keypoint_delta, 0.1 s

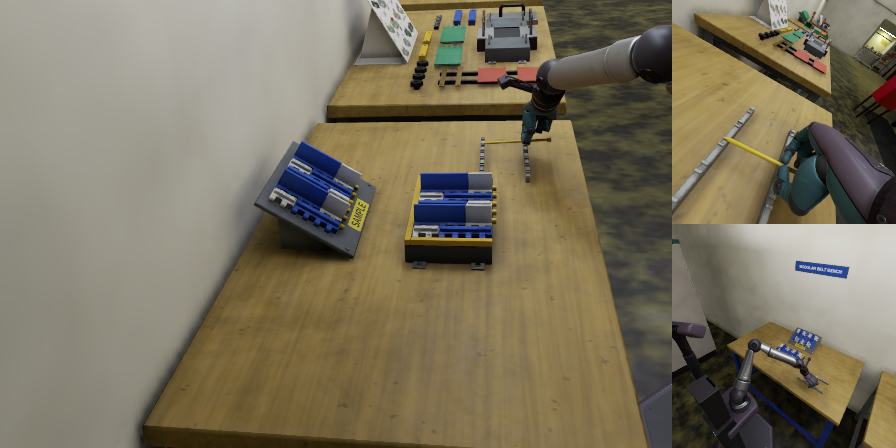R 404 724 1794, -19 98 3, 18 1 98, 0, tips 17 36 106, 19 53 107, 7 44 67, -10 41 60, -21 40 55. Base. Camera 766, -3 45 89, 100 8 0

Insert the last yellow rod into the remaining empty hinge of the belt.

R507500439499498487499500487t500501499i500498499m500500500r500500500l500500500 B500500500
